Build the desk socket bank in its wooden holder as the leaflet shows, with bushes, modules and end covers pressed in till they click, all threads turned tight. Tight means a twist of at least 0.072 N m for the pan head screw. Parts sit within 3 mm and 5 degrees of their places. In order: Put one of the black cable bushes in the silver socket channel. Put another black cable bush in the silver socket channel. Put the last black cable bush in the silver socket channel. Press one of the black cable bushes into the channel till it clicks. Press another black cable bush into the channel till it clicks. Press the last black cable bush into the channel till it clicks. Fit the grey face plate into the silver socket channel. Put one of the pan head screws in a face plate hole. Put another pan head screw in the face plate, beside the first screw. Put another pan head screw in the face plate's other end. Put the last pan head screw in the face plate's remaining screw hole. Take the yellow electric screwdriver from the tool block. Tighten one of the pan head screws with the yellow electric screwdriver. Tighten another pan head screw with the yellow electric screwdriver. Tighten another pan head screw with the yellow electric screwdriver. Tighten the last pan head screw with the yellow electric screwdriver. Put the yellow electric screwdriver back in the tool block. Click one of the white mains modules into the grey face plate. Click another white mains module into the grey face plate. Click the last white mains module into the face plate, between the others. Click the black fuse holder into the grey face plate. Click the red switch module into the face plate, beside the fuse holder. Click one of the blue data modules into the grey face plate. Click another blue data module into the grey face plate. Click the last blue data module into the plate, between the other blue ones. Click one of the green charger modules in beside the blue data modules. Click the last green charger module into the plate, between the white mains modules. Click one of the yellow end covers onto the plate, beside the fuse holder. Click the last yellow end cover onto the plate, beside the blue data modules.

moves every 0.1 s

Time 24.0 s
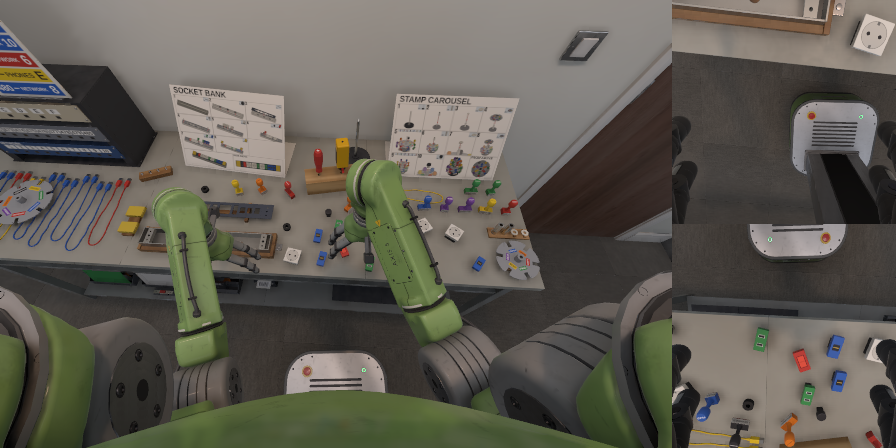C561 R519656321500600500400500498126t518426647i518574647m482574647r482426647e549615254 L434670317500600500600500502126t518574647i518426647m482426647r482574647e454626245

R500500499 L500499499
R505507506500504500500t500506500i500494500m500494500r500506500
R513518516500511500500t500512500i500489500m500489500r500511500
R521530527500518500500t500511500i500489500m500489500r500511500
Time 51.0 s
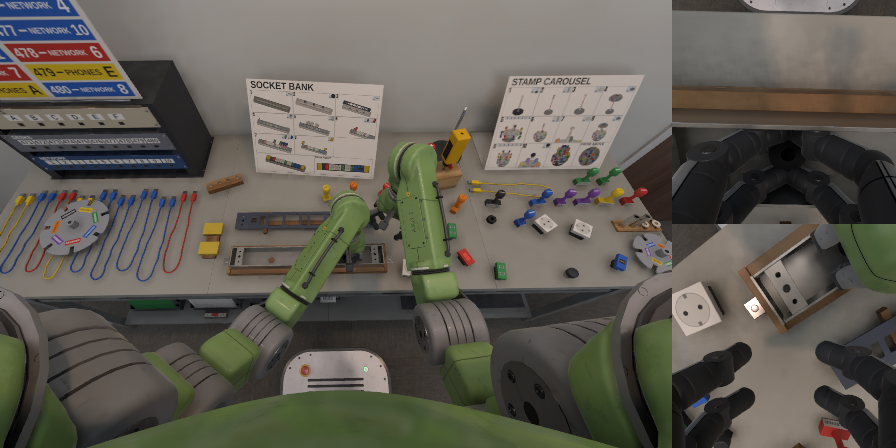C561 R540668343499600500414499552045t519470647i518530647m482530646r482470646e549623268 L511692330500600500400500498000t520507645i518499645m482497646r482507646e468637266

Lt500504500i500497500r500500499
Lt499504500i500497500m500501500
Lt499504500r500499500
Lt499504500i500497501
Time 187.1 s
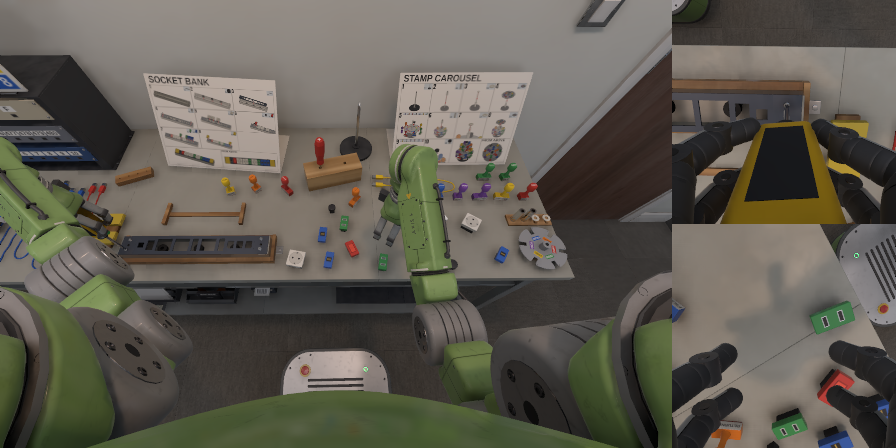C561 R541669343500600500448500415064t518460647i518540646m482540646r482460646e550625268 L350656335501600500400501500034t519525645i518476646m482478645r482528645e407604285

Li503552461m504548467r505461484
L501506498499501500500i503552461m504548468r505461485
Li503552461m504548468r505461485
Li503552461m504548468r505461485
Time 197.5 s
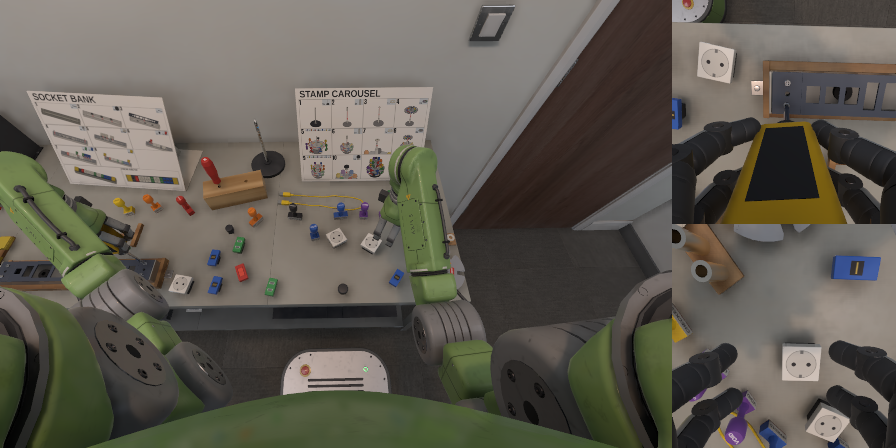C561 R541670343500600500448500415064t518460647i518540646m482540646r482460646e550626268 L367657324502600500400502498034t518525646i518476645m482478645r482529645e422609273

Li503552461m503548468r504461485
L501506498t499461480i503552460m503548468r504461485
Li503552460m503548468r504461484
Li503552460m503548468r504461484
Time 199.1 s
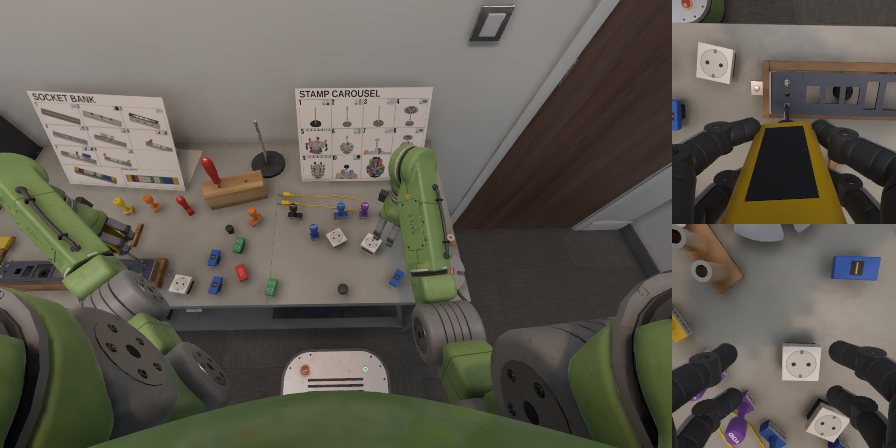C561 R541670343500600500448500415064t518460647i518540646m482540646r482460646e550626268 L367657324501600500400501499034t518525646i518476645m482478645r482528645e422610273

Li503552460m503548468r504461484
Li503552460m503548468r504461484
Li503552460m503548468r504461485
Li503552460m503548468r504461485
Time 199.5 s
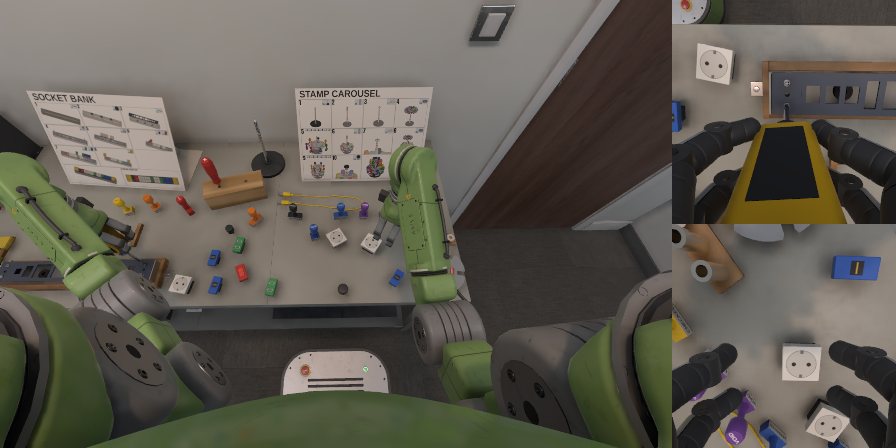C561 R541670343500600500448500415064t518460647i518540646m482540646r482460646e550626268 L367657324501600500400501500034t518525646i518476645m482478645r482528645e422610273

Li503552460m503548468r504461484
L500506498i503552460m503548468r504461484
Li503552460m503548468r504461484
Li503552460m503548468r504461485
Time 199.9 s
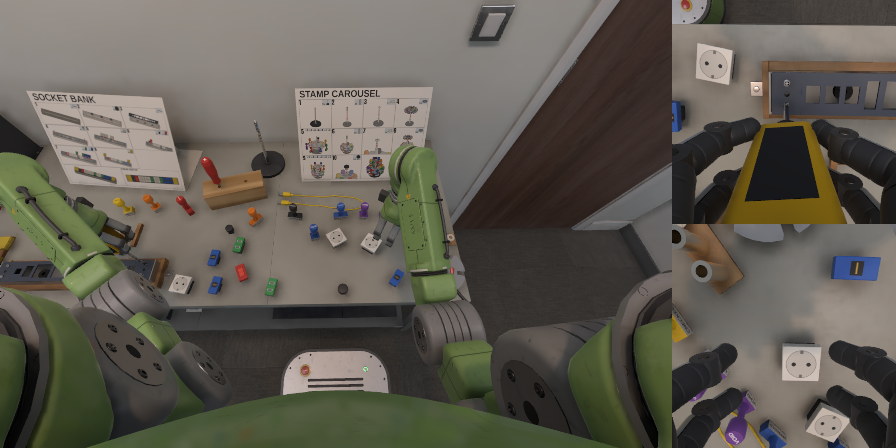C561 R541670343500600500448500415064t518460647i518540646m482540646r482460646e550626268 L367657324502600500400502500034t518525646i518476645m482478645r482528645e422610273

Li503552460m503548468r504461485
Li503552460m503548468r504461485
L501506498500501500500i503552460m503548468r504461485
Li503552460m503548468r504461484
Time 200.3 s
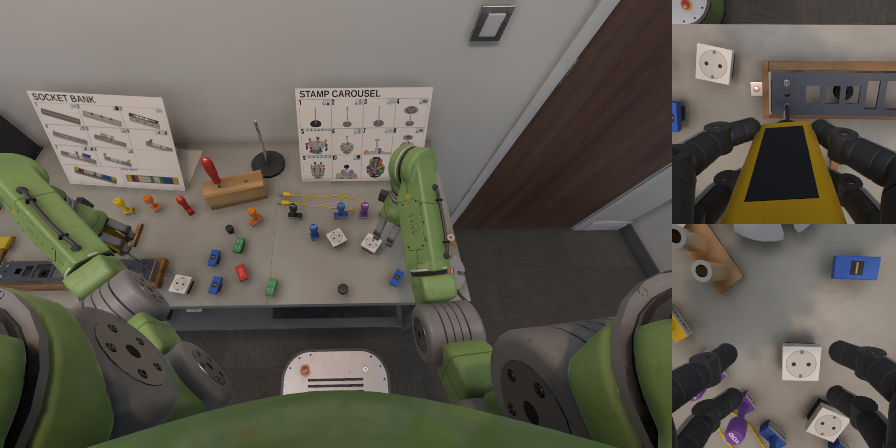C561 R541670343500600500448500415064t518460647i518540646m482540646r482460646e550626268 L367658324502600500400502500033t518525646i518476645m482478645r482528645e422610273

Li503552460m503548468r504461484
Li503552460m503548468r504461484
L501506498i503552460m503548468r504461484
Li503552460m503548468r504461484
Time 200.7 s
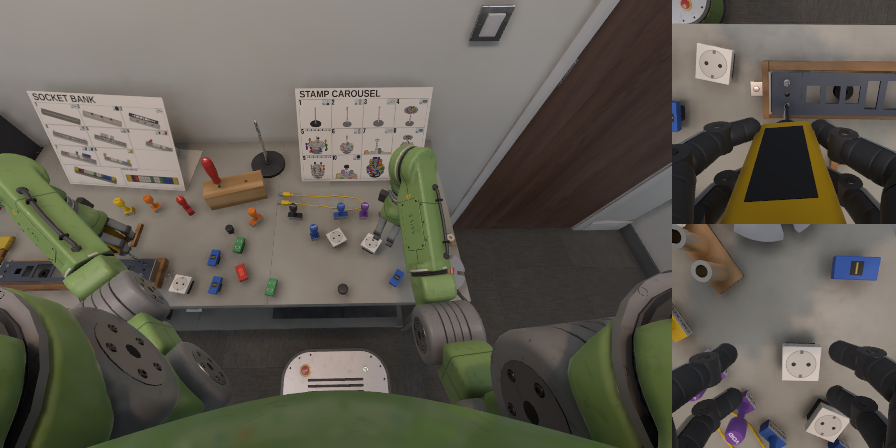C561 R541670343500600500448500415064t518460647i518540646m482540646r482460646e550626268 L367658324501600500400501500033t518525646i518476645m482478645r482528645e422610273

Li503552460m503548468r504461484
Li503552460m503548468r504461484
L499499500500500500500i503552460m503547468r504461484
Li503552460m503547468r504461484
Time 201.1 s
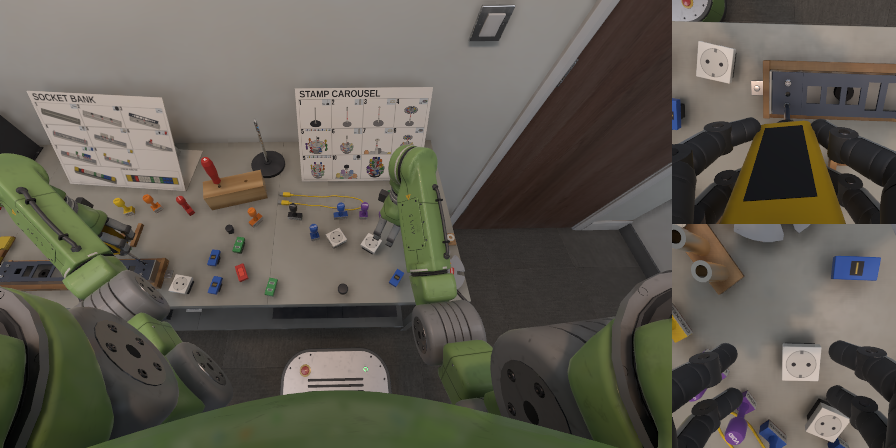C561 R541670343500600500448500415064t518460647i518540646m482540646r482460646e550626268 L367657324502600500400502498033t519525646i518476646m482479645r482528645e422610273

Li503552460m503547468r504461484
Li503553460m503548468r504461484
Li503552460m503547468r504461484
L501499499500498501500i503552460m503547468r504461484
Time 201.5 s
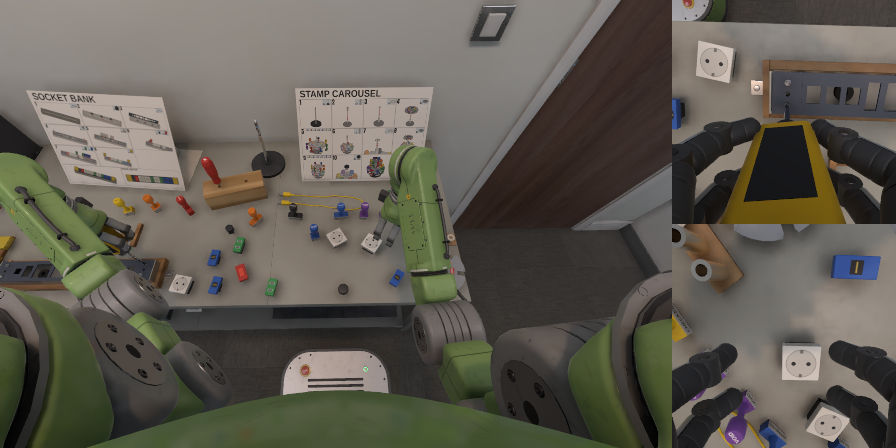C561 R541670343500600500448500415064t518460647i518540646m482540646r482460646e550626268 L367657324502600500400502498033t519525646i518476645m482479645r482528645e422610273

L501499499500491501500i503552460m503547468r504461484
L501499499501489501500i503552460m503548468r504461484
L501497499i503552460m503548468r504461484
L501494499500498500500i503552460m503548468r504461484
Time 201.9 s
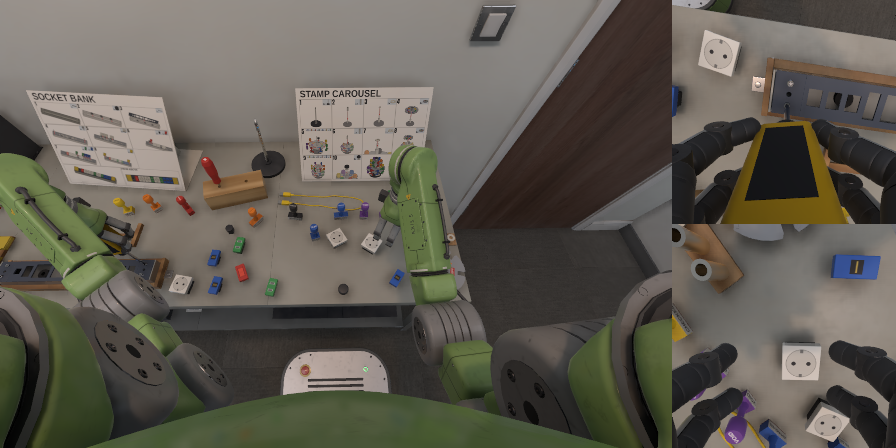C561 R541670342500600500448500415064t518460647i518540646m482540646r482460646e550626268 L368657324502600500401502486034t518525646i518476646m482478645r482529645e423609273

L500489499i503552460m503548468r504461484
L501489499i503552460m503548468r504461484
L501493499i503552460m503548468r504461484
Li503552460m503548468r504461484
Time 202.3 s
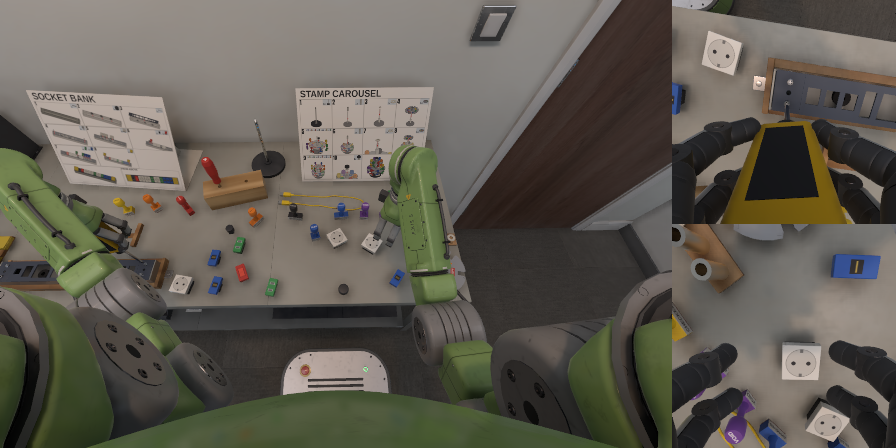C561 R541670342500600500448500415064t518460647i518540646m482540646r482460646e550626268 L368655324502600500401502486034t518525646i518476646m482478645r482529645e423607273

Li503552460m503548468r504461484
Li503552460m503548468r504461484
L501497493500503501500i503552460m503548468r504461484
L502494483501507501500i503552460m503548468r504461484
L502495478501509500500i503552460m503548468r504461484
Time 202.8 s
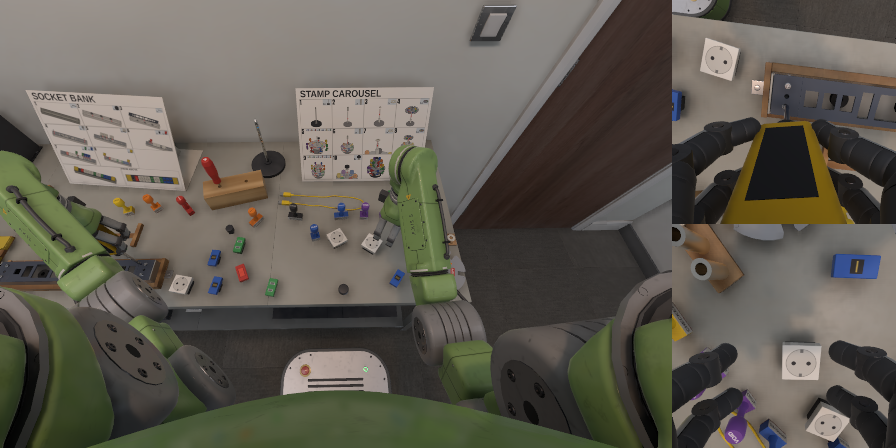C561 R542670342500600500448500415064t518460647i518540646m482540646r482460646e550626268 L368654321501600500400501491034t518525646i518476646m482478645r482529645e424608271

L502501480500508500500i503552460m503548468r504461484
L502504486i503552460m503548468r504461484
Li503552460m503548468r504461484
Li503552460m503548468r504461484
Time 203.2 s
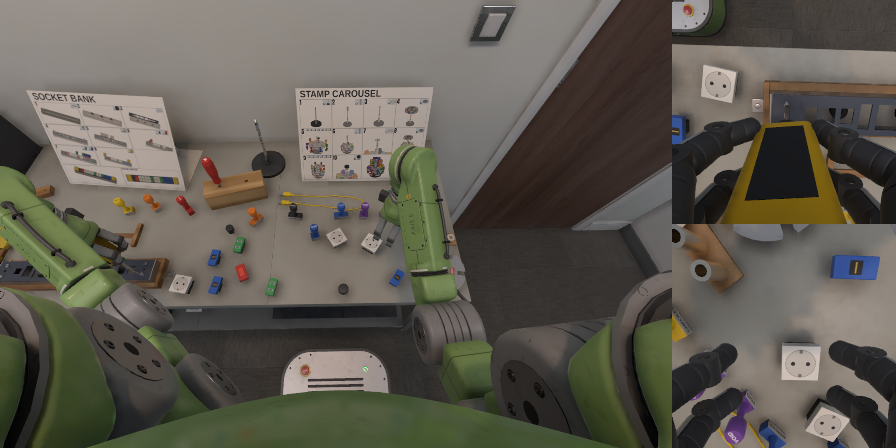C561 R541670343500600500448500415064t518460647i518540646m482540646r482460646e550626268 L368655316501600500400501498034t518525646i518476646m482478645r482529645e425610268

Li503552460m503548468r504461484
L501498498500501500500i503552460m503548468r504461484
L501498498i503552460m503548468r504461484
L501498498500500500500i503552460m503548468r504461484
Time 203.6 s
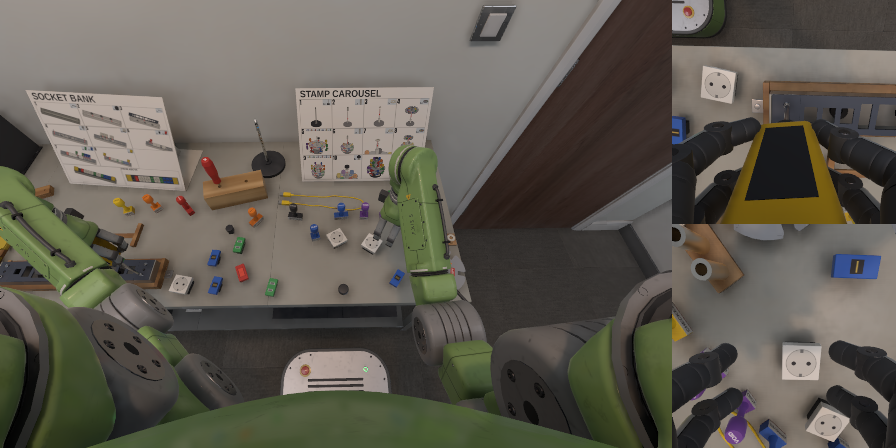C561 R541670342500600500448500415064t518460647i518540646m482540646r482460646e550626268 L368655315501600500400501499034t518525646i518476646m482478645r482529645e425610268

L501500499i503552460m503548468r504461484
L501502499i503552460m503548468r504461484
L502503499i503552460m503548468r504461484
L502503499i503552460m503548468r504461484
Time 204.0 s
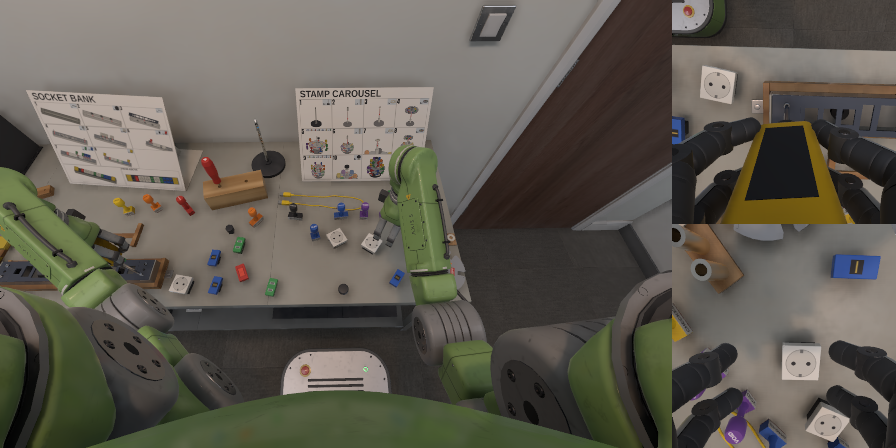C561 R541670342500600500448500415064t518460647i518540646m482540646r482460646e550626268 L368656316501600500400501498034t518525646i518476645m482478645r482529645e425610268

L501504498i503552460m503548468r504461484
L501505498i503552460m503548468r504461484
Li503552460m503548468r504461484
Li503552460m503548468r504461484
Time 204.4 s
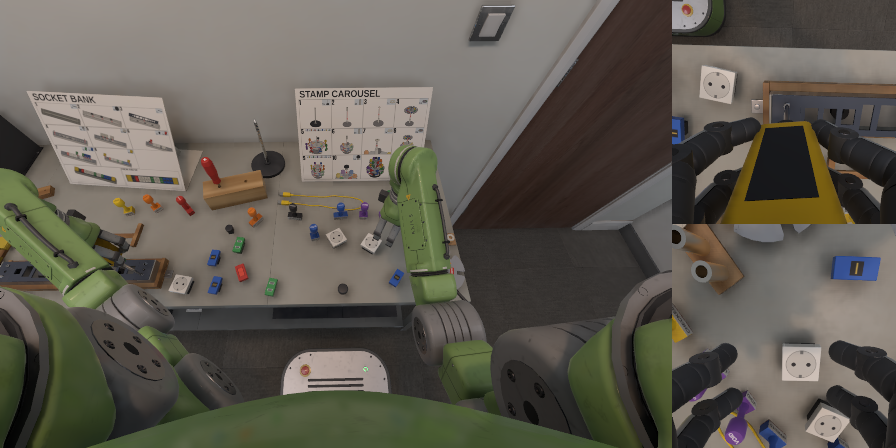C561 R541670343500600500448500415064t518460647i518540646m482540646r482460646e550626268 L367656316501600501400501498034t518525646i518476645m482478645r482529645e425611268

Li503552460m503548468r504461484
L501505499i503552460m503548468r504461484
L501506499500501500500i503552460m503548468r504461484
Li503552460m503548468r504461484
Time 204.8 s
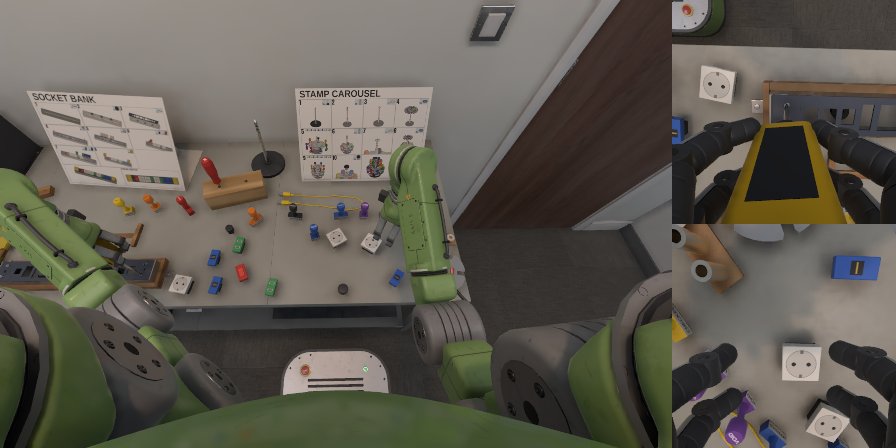C561 R541670343500600500448500415064t518460647i518540646m482540646r482460646e550626268 L367657316501600501400501499034t518525646i518476645m482478645r482528645e425611268

L501505498i503552460m503548468r504461484
Li503552460m503548468r504461484
Li503552460m503548468r504461484
L501505499i503552460m503548468r504461484
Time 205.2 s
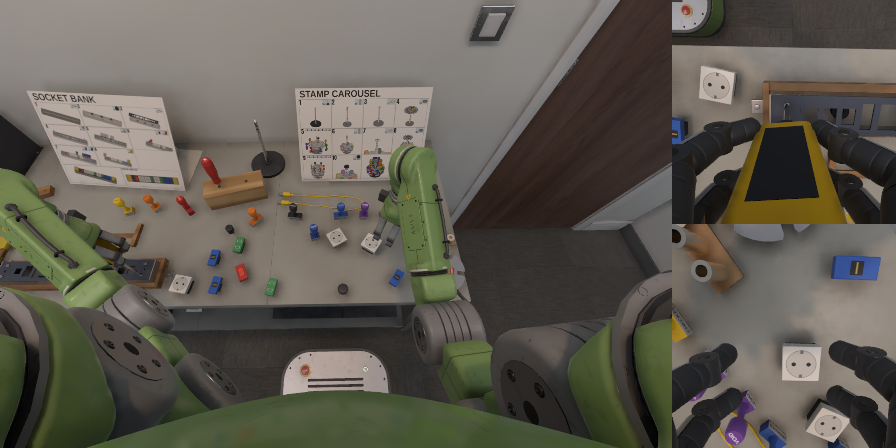C561 R541670343500600500448500415064t518460647i518540646m482540646r482460646e550626268 L367657316501600501400501499034t518525646i518476645m482478645r482528645e425611268

Li503552460m503548468r504461484
Li503552460m503548468r504461484
L501506499i503552460m504548468r504461484
L501506499499501500500i503552460m504548468r504461484
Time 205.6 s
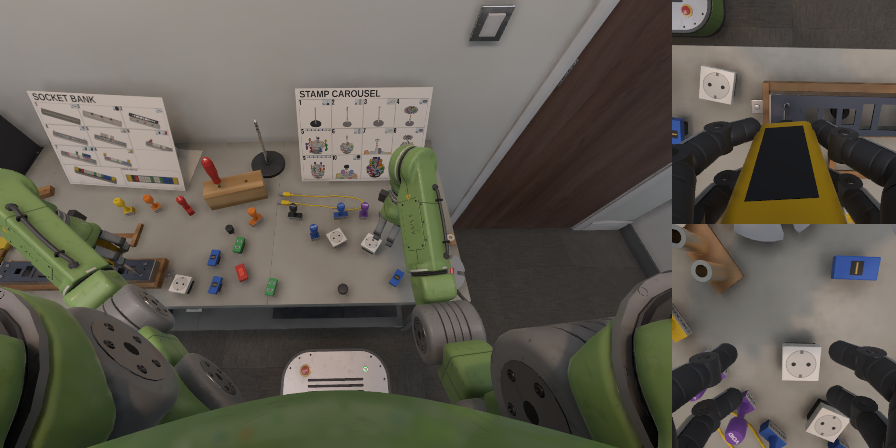C561 R541670343500600500448500415064t518460647i518540646m482540646r482460646e550626268 L367657316501600501400501499034t518525646i518476645m482478645r482528645e425611268

Li503552460m504548468r504461484
Li503552460m504548468r504461484
L501505498500500499500i503552460m504548468r504461484
Li503552460m504548468r504461484
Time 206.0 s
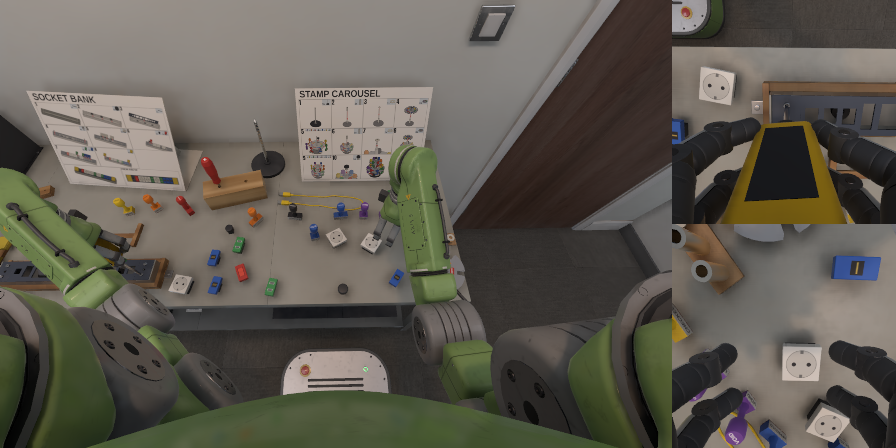C561 R541670343500600500448500415064t518460647i518540646m482540646r482460646e550626268 L367657316501600500400501500034t518525646i518476645m482478645r482529645e425611268

Li503552460m504548468r504461484
Li503552460m504548468r504461484
L501505499i503552460m504548468r504461484
L501506499i503552460m504548468r504461484
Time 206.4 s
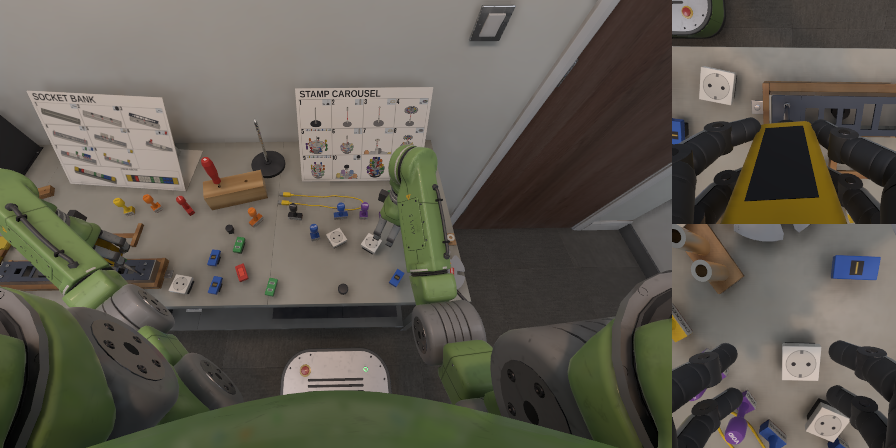C561 R541670343500600500448500415064t518460647i518540646m482540646r482460646e550626268 L367657316501600500400501500034t518525646i518476645m482478645r482529645e425611268

Li503552460m504548468r504461484
L501506498500501500500i503552460m504548468r504461484
Li503552460m504548468r504461484
Li503552460m504548468r504461484
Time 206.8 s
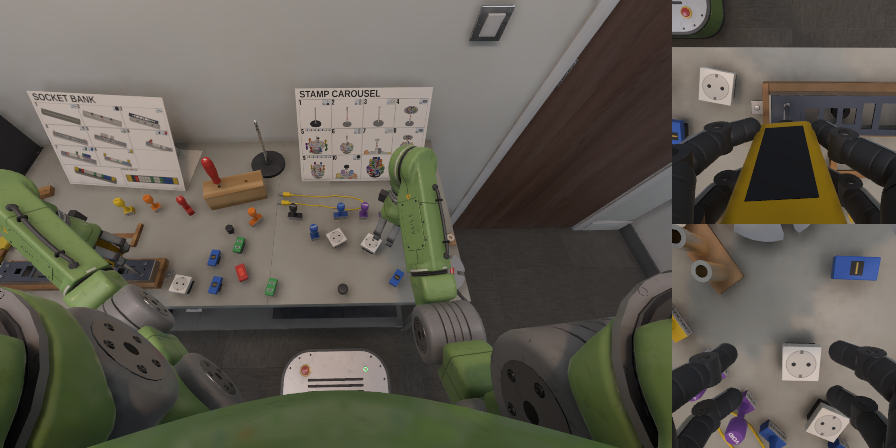C561 R541670343500600500448500415064t518460647i518540646m482540646r482460646e550626268 L367657316501600501400501501034t518525646i518476645m482478645r482528645e425611268

L501506499i503552460m504548468r504461484
Li503552460m504548468r504461484
L501506499i503552460m504548468r504461484
Li503552460m504548468r504461484
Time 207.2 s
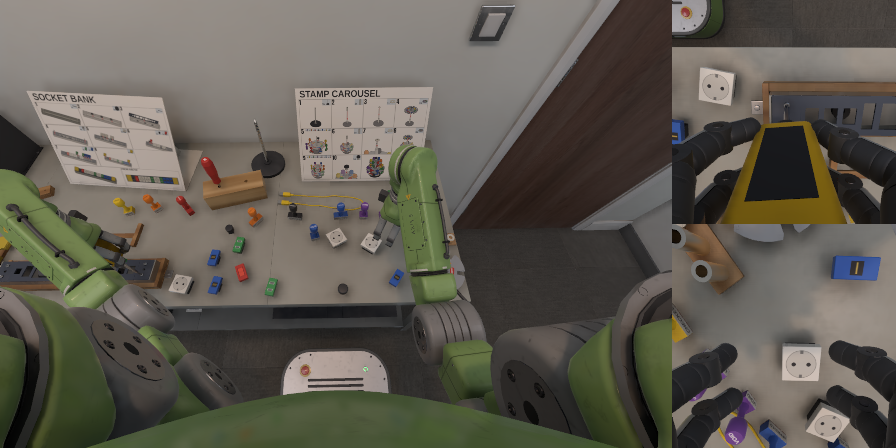C561 R541670343500600500448500415064t518460647i518540646m482540646r482460646e550626268 L367657316501600500400501501034t518525646i518476645m482478645r482528645e425611268

Li503552460m504548468r505461484
L501506498i503552460m504548468r505461484
Li503552460m504548468r505461484
Li503552460m504548468r505461484
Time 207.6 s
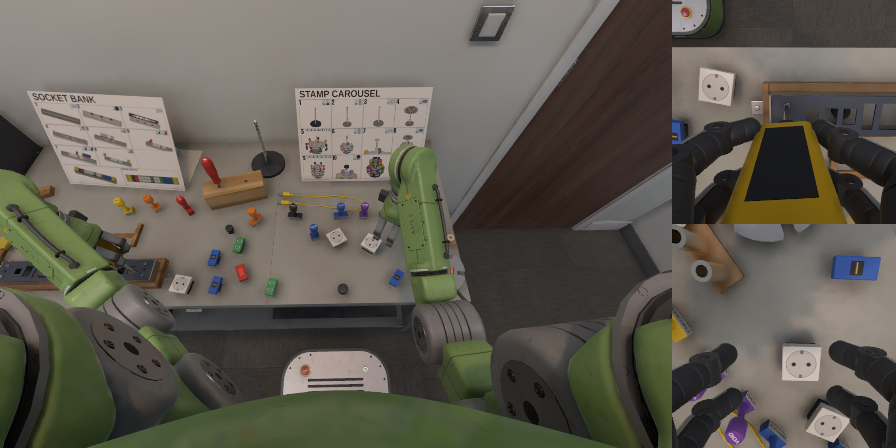C561 R541670343500600500448500415064t518460647i518540646m482540646r482460646e550626268 L367657316501600501400501501033t518525646i518476645m482478645r482528645e425611268

L501506499i503552460m504548468r505461484
L501505499499501500500i503552460m504547468r505461484
Li503552460m504548468r505461484
Li503552460m504547468r505461484
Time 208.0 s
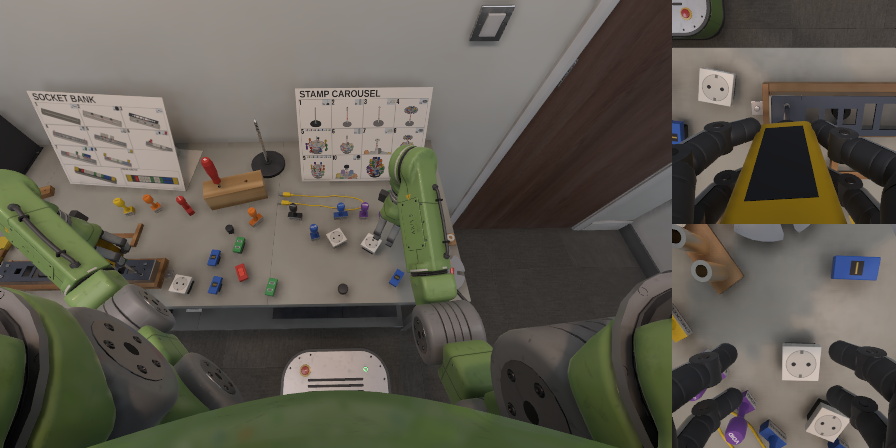C561 R541670343500600500448500415064t518460647i518540646m482540646r482460646e550626268 L367658316501600500400501501033t518525646i518476645m482478645r482529645e425611268

Li503552460m504547468r505461484
L501506498i503552460m504547468r505461484
Li503552460m504547468r505461484
L500499499500500500500i503552460m504547468r505461484
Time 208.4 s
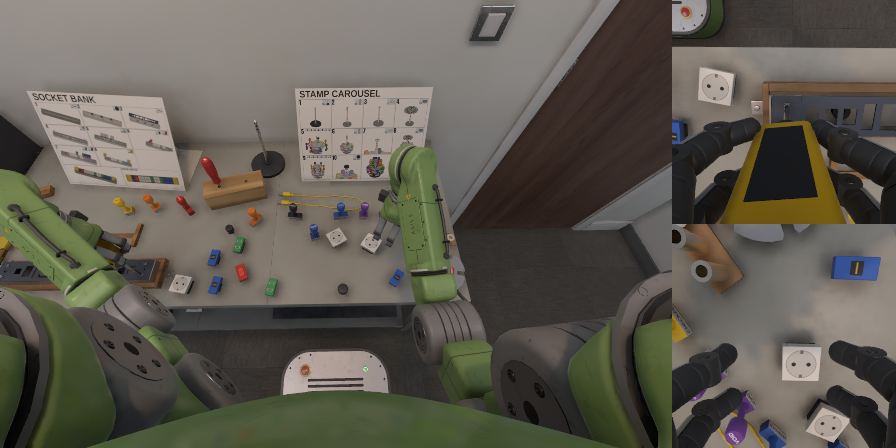C561 R541670343500600500448500415064t518460647i518540646m482540646r482460646e550626268 L367658316501600500400501500033t519525646i518476645m482479645r482529645e425611268

Li503552460m504547468r505461484
Li503552460m504547468r505460484
Li503553460m504547468r505461484
Li503552460m504547468r505461484
Li503552460m504547468r505461484
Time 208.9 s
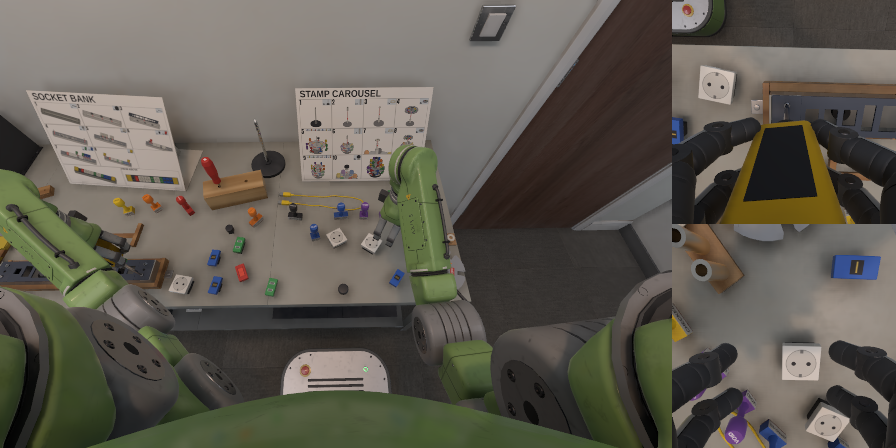C561 R541670343500600500448500415064t518460647i518540646m482540646r482460646e550626268 L368657316502600500400502499033t519525646i518476645m482479645r482529645e425611268

L500499499500497501500i503552460m504547468r505461484
L500499500500489501500i503552460m504547468r505461484
L501498500500488500500i503552460m504548468r505461484
L501497499i503552460m504548468r505461484
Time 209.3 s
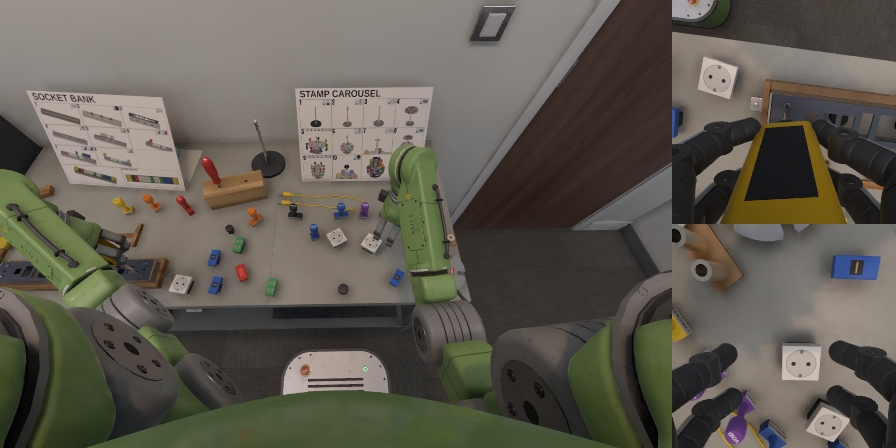C561 R541670343500600500448500415064t518460647i518540646m482540646r482460646e550626268 L368657316502600500401502487034t518525646i518476645m482478645r482529645e425610268

L501493499i503552460m504547468r505461484
L501489499i503552460m504547468r505461484
L501489499500500501500i503552460m504547468r505461484
Li503552460m504547468r505461484
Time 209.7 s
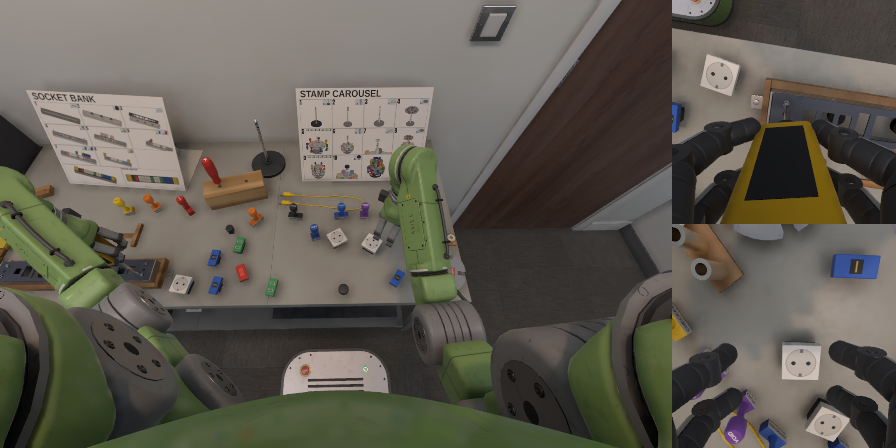C561 R541670342500600500448500415064t518460647i518540646m482540646r482460646e550626268 L368655316501600500401501486033t518525646i518476645m482478645r482529645e425609268

Li503552460m504547468r505461484
Li503552460m504547468r505461484
Li503552460m504547468r505461484
Li503552460m504547468r505461484
L502494499i503552460m504547468r505461484
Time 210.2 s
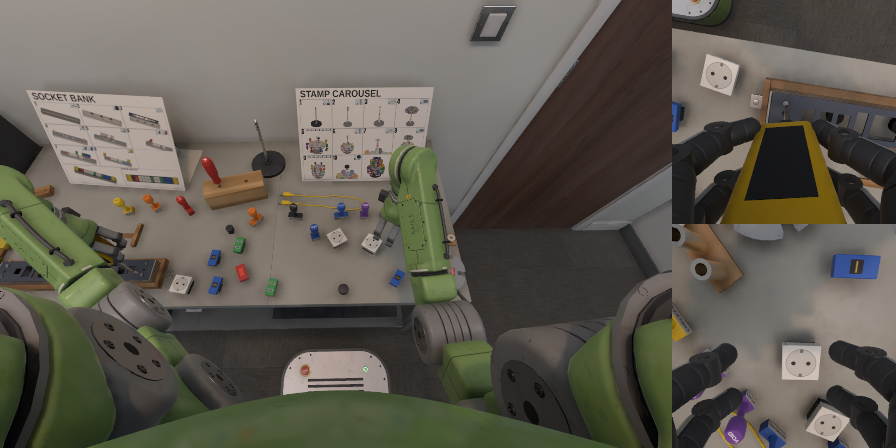C561 R541670342500600500448500415064t518460647i518540646m482540646r482460646e550626268 L368655316501600500401501486034t518525646i518476645m482478645r482529645e425609268

L503479501500498500500i503552460m504547468r505461484
L508467507500494500500i503552460m504547468r505461484
L520468523501485500500i503552460m504547468r505461484
L533477538500476500500i503552460m504547468r505461484
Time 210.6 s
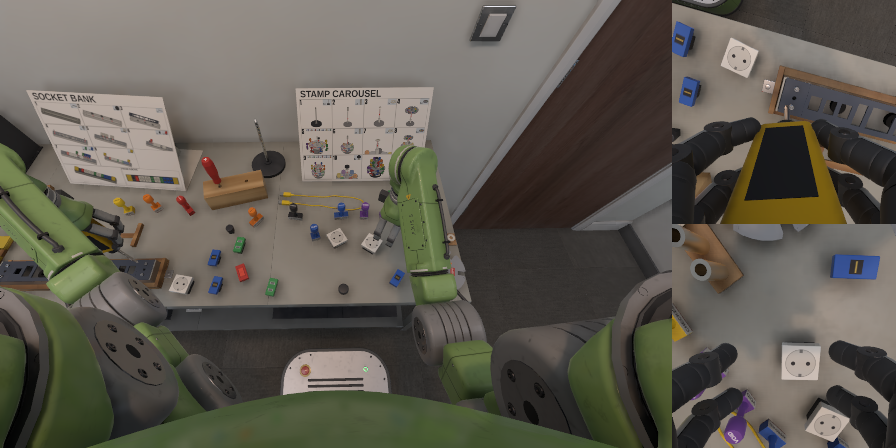C561 R542670343500600500448500415064t518460647i518540646m482540646r482460646e550626268 L373644322501600501404501471033t518525646i518476645m482478645r482529645e426602270

L539484547500471500500i503552460m504547468r505461484e509486520
L541488549500470500500i503552460m504547468r505461484e508490523
L540492548501470499500i503552460m504547468r505461484
L540493548501470499500i503552460m504547468r505461484
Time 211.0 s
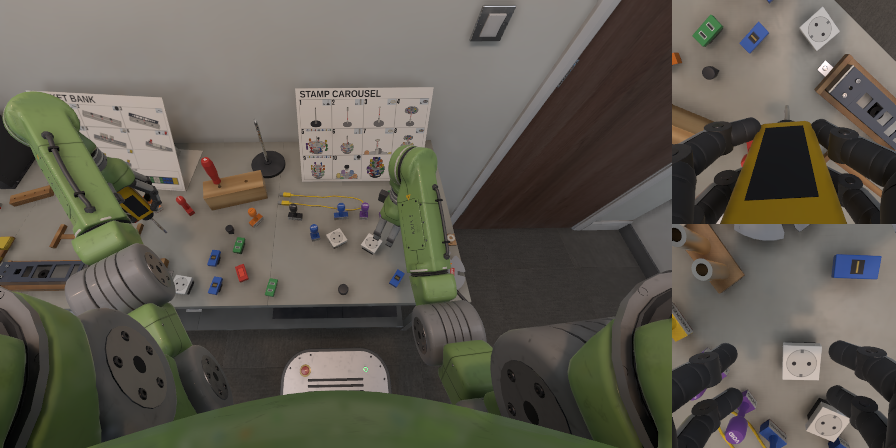C561 R541670342500600500448500415064t518460647i518540646m482540646r482460646e550626268 L389641343501600501425501434033t518525646i518476645m482478645r482529645e430597278

L540495547501471499500i503552460m504547468r505461484
L541496548501471500500i503552460m504547468r505461484
L541499549501470500500i503552460m504547468r505461484e510491531
L541500549502470500500i503552460m504547468r505461484e510494534
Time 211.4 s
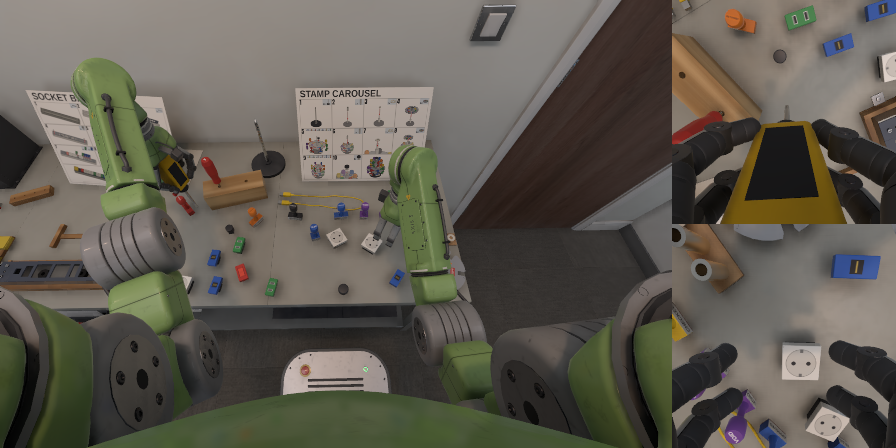C561 R541670342500600500448500415064t518460647i518540646m482540646r482460646e550626268 L406640363500600501459501409033t518525646i518476645m482478645r482529645e434591291

L541502549502470500500i503552460m504547468r505461484
L541503548502470500500i503552460m504547468r505461484
L540504547501471500500i503552460m504547468r505461484
L537505545502473500500i503552460m504547468r505461484
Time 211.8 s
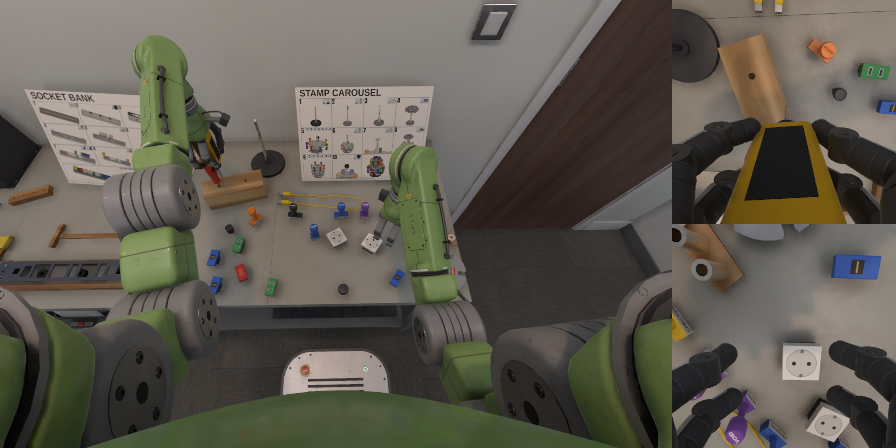C561 R541669342500600500448500415064t518460647i518540646m482540646r482460646e550626267 L422642383500600500500500400033t518525646i518476645m482478645r482529645e439584305

L531504538502477500500i503552460m504547468r505461484
L524503528502482500500i503552460m504547468r505461484
L513500514502490500500i503552460m504547468r505461484
Li503552460m504547468r505461484
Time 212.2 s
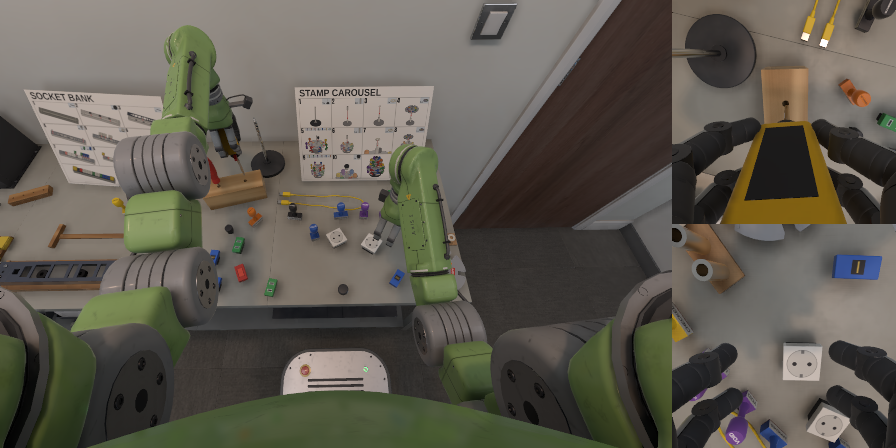C561 R541670342500600500448500415064t518460647i518540646m482540646r482460646e550626267 L431644393500600501522501402033t518525646i518476645m482478645r482529645e443578315

Li503552460m504547468r505461484
Li503552460m504547468r505461484
Li503552460m504547468r505461484
L500499499i503552460m504547468r505461484
